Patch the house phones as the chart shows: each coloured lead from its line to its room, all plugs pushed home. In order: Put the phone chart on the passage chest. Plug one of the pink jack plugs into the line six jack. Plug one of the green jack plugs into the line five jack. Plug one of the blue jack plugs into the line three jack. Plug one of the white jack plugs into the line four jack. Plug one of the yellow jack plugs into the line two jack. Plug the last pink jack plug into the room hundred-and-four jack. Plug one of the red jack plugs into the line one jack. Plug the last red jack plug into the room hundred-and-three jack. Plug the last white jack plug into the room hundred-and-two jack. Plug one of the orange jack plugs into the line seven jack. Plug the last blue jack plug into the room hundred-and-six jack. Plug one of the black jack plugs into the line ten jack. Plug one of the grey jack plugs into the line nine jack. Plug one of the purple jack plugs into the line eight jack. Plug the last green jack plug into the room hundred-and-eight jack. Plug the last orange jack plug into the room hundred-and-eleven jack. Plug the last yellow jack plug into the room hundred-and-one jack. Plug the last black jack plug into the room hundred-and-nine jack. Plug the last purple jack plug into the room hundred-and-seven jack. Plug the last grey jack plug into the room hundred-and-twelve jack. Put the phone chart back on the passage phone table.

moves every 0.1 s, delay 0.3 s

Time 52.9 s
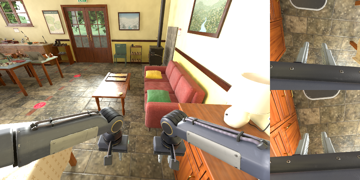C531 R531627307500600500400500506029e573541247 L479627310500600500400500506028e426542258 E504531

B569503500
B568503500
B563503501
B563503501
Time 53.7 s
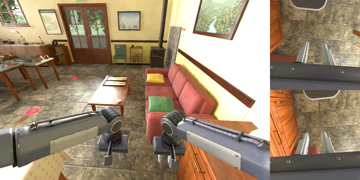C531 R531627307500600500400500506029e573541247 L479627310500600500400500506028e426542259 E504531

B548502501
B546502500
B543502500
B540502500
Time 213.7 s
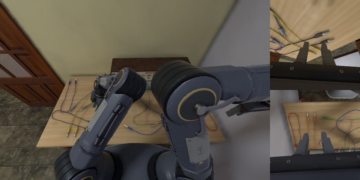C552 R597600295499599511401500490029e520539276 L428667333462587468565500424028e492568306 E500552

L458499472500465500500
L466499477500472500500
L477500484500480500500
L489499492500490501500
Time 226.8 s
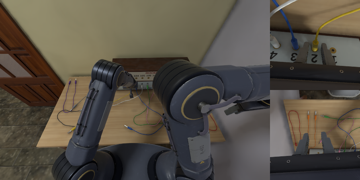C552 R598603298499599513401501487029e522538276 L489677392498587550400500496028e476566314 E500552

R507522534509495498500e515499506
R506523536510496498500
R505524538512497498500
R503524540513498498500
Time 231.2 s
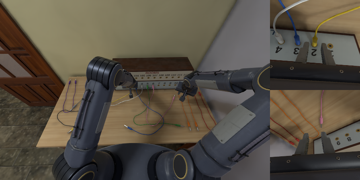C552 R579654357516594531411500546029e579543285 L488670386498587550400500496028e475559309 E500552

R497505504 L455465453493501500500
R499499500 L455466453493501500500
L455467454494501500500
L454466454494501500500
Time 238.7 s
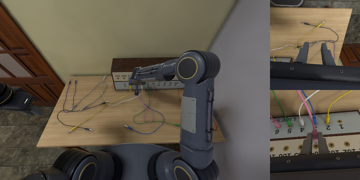C552 R502654381498586550400500497013e544552308 L401600295500599511400499504028e414547211 E500552

R501499506
R501499505
R501499505
R500499504
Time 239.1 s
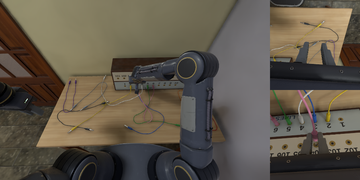C552 R502654384498587550400500497013e545554310 L401600295500599511400499504028e414547211 E500552

hold
R501499500
hold
hold
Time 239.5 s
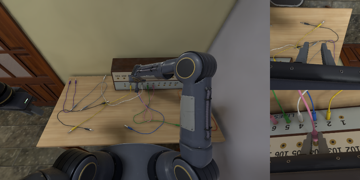C552 R502654386498587550400500497013e545555311 L401600295500599511400499504028e414547211 E500552

hold
R501499503
R501499507
R501499510
R501499511
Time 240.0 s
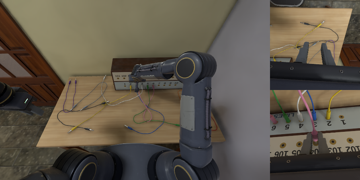C552 R502654387498586550400500497013e545555311 L401600295500599511400499504028e414547211 E500552

R501499512
R501499512
R501498514
R501498513
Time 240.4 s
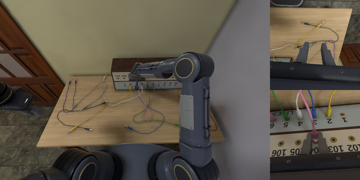C552 R502654390498587549400500497013e545557313 L401600295500599511400499504028e414547211 E500552

R501498511
R501498511e502505505
hold
hold
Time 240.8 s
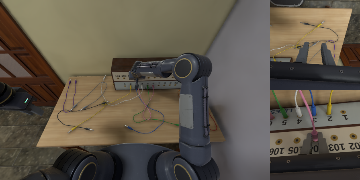C552 R502654393498588548400500497013e545559315 L401600295500599511400499504028e414547212 E500552

hold
R501498507
R501498502
R500498500
R500498498502500500516
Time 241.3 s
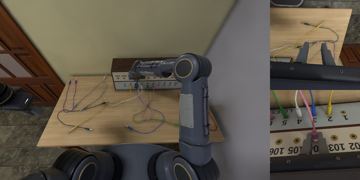C552 R502654393499588548400500497013e546560316 L401600295500599511400499504028e414547212 E500552

hold
hold
hold
hold
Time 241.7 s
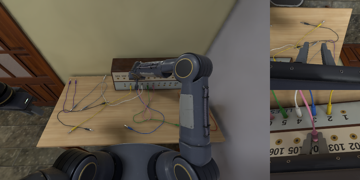C552 R502654392499587549400500497013e546559314 L401600295500599511400499504028e414547211 E500552

hold
hold
hold
hold
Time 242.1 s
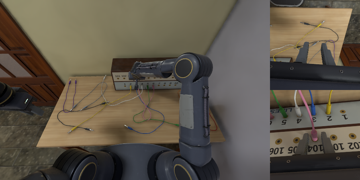C552 R502654392498587550400500497029e545558314 L401600295500599511400499504028e414547211 E500552

R504490490
R509482482
R523481478499500500500
R539488480497500500500
R555497484496500500500
R563503487496500500500
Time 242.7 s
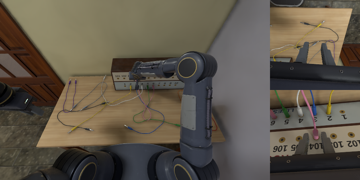C552 R503650389498586550400500497029e547555311 L401600294500599511400500504028e414547211 E500552

R568505488496500500500
R568504488496500500500
R566504488496500500500e543501483
R566505488496500500500
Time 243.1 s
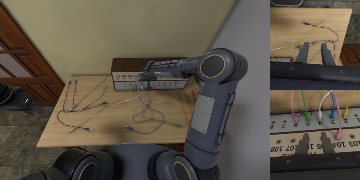C552 R526648382498589546400500496029e565549302 L401600295500599511400500504028e414547211 E500552

R567506488496500500500
R567505488496500500500
R566504488496500499500
R566504488496500499500
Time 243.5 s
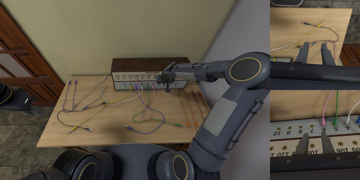C552 R550650378498591541400500496029e578549297 L401600295500599511400500504028e414547211 E500552

R566505488496499500500
R568505488496500500500
R567505488496500500500
R565505488496500499500e525516490
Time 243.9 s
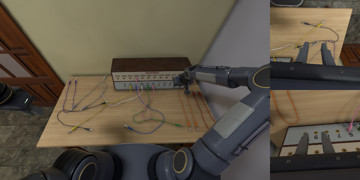C552 R577652373499593536400500496029e591551290 L401600295500599511400500504028e414547211 E500552

R564505488496500499500
R563505489496500499500
R549503491
R536502493498500500500
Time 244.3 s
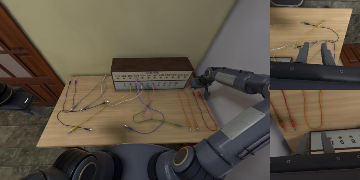C552 R608655368499596530400500496029e605559284 L401600295500599511400499504028e414547211 E500552

R518500496
hold
hold
hold
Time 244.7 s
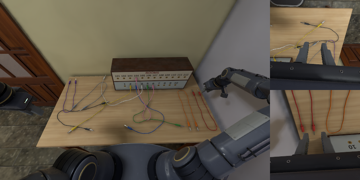C552 R626656365498596526400499496029e609563283 L401600295500599511400499504028e413547211 E500552

hold
hold
R499499500
hold
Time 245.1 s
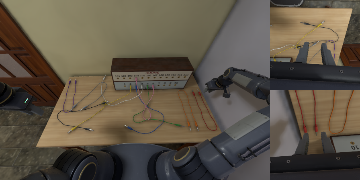C552 R628656365499597526400500496029e609563283 L401600295500599511400499504028e413547211 E500552

hold
R499499499
hold
R499501501
R499510509504500500500
R499521520508500500500
R498531529511501500500
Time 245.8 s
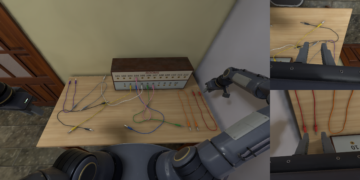C552 R627656366499597526400500496029e609564284 L401600295500599511400499504028e414547211 E500552

R498538535513501500500
R498540535514501500500
R498540531513501500500
R498537520509500500500
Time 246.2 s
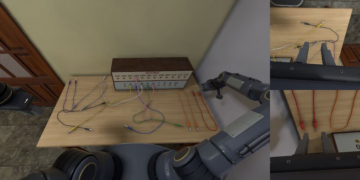C552 R627666375499593537400500497029e612569287 L401600295500599511400499504028e413547211 E500552

R499532508504500500500
R500527501
R500523498
R500513498
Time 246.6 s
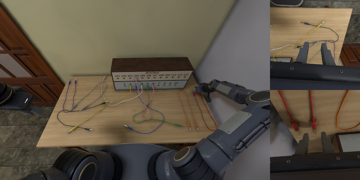C552 R626682385498587549400500497029e615584294 L401600295500599511400499504028e413547211 E500552

hold
hold
hold
R500499500500500500471
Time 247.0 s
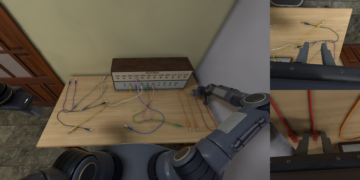C552 R626691385498587550400500497029e616590296 L401600295500599511400499504028e413547211 E500552

hold
hold
hold
hold
hold
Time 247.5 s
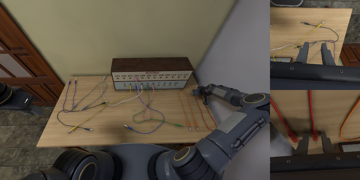C552 R626691386498587550400500497029e616590296 L401600295500599511400499504028e413547211 E500552

hold
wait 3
R500485493
R499471487
R496461483
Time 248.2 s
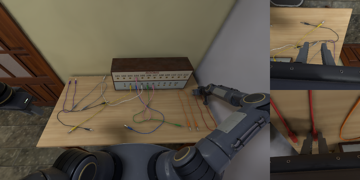C552 R626691386498587550400500497013e616590296 L401600295500599511400499504028e413547211 E500552

R487460481
R472462478
R456467476
R446474476
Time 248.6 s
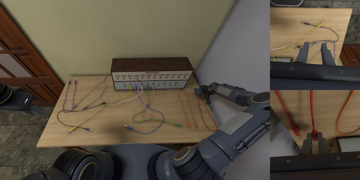C552 R626682381499587550400500497013e616582292 L401600295500599511400499504028e413547211 E500552

R440478478
R438482482
R436485485
R440490489
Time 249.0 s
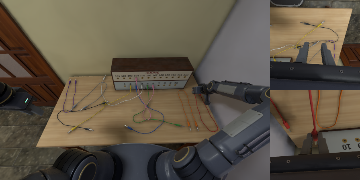C552 R610668372499587550400500497013e607563287 L401600295500599511400499504028e413547211 E500552

R442494492
R441496494
R440498496
R441499497
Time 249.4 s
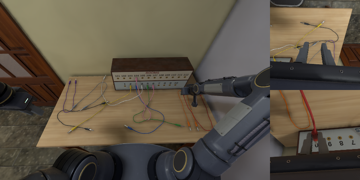C552 R585662366499587550400500498013e588549289 L401600295500599511400499504028e414547211 E500552

R436499498500499500500
R434499498
R434499497
R434499497
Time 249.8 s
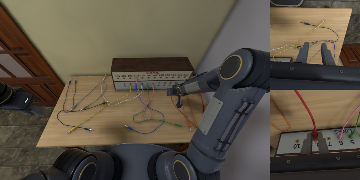C552 R561661364499587550400500498013e563543295 L401600295500599511400499504028e414547211 E500552

R433500498
R434501500
R434503503
R435506506e455517494
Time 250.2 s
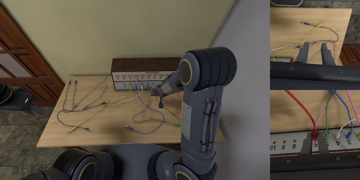C552 R534661363498587550400500497013e537543295 L401600295500599511400499504028e414547211 E500552

R437509510e461520499
R440510514e465524503
R442513517e468528507
R450516519
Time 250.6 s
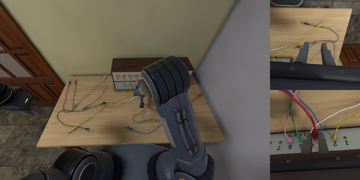C552 R507663365499587550400500497013e515548291 L401600295500599511400499504028e414547211 E500552

R467520521
R484521520
R494521519
R499517515
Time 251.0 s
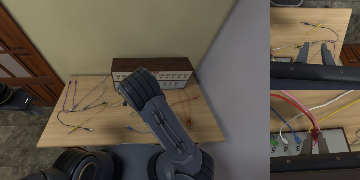C552 R481670373499587550400501497013e500563295 L402600295500599511400499504028e414547211 E500552

R500509508
hold
hold
hold
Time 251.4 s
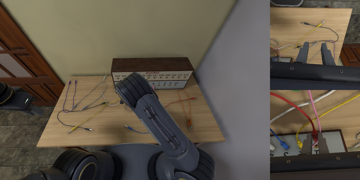C552 R478678380499587550400500497013e499570301 L402600295500599511400499504028e414547211 E500552

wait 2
R502499499
hold
R502499500
hold
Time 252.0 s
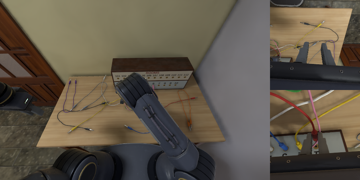C552 R478678380498587550400500497013e499570301 L402600295500599511400499504028e414547211 E500552

hold
R501499502
R501498506
R501498508
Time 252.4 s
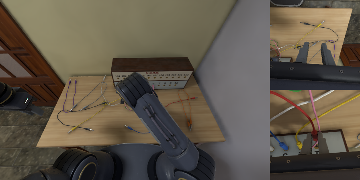C552 R479678380498587550400500497013e499570301 L402600295500599511400499504028e414547211 E500552

R500499507
R501500506
R501499505
R501499504
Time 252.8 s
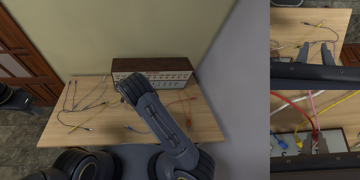C552 R479677383498587550400500497013e500570302 L402600295500599511400499504028e414547211 E500552

R500499504
hold
hold
hold
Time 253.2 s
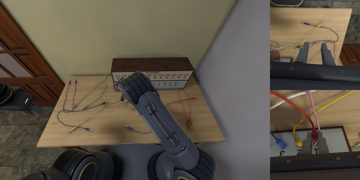C552 R479677386498587550400500497013e501572305 L402600295500599511400499504028e414547211 E500552

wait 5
R501500502
R501500507
R501499510
R501499512
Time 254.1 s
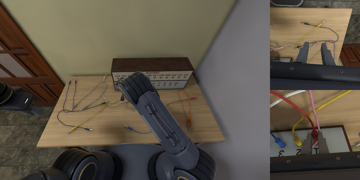C552 R479677386498587550400500497013e501572305 L402600295500599511400499504028e414547211 E500552

R501499513
R501498512
R501498515
R501498516
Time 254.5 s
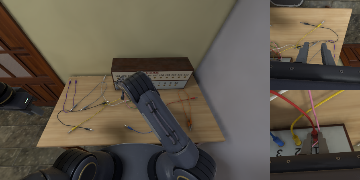C552 R478678389498587549400500497013e502574307 L402600295500599511400499504028e414547211 E500552

R501498514
R501498510
R501498510
hold
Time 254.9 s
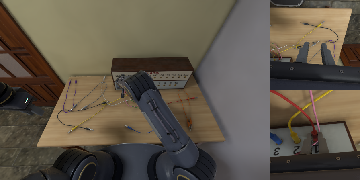C552 R478677392498588548400500497013e504575309 L402600295500599511400499504028e414547211 E500552

hold
hold
R501498506
R501499502
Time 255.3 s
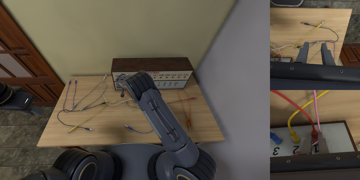C552 R478678393499588548400500497013e504576311 L402600295500599511400499504028e414547212 E500552

R501499500
R501499498502500500516
hold
hold
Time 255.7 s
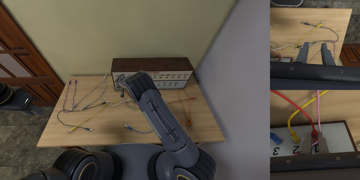C552 R478677392498587549400500497013e503575309 L402600295500599511400499504028e414547211 E500552

hold
hold
R500499499
hold
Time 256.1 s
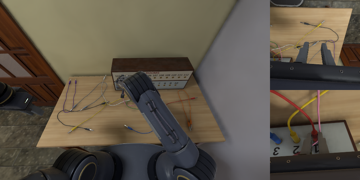C552 R478678392498587550400500497015e502575308 L402600295500599511400499504028e414547211 E500552

hold
hold
hold
hold
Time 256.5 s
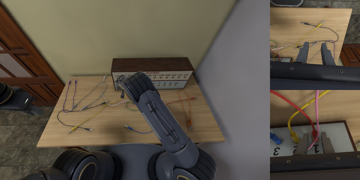C552 R478678391499587550400500497029e502575308 L402600295500599511400499504028e414547211 E500552

hold
hold
hold
hold
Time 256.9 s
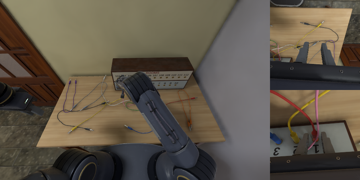C552 R478678391499587550400500497029e502575308 L402600295500599511400499504028e414547211 E500552

hold
hold
hold
hold
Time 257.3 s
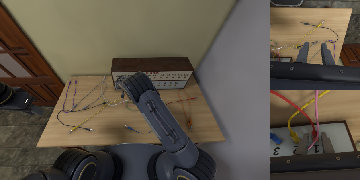C552 R478678391499587550400500497029e502575308 L402600295500599511400499504028e414547211 E500552

hold
hold
hold
hold
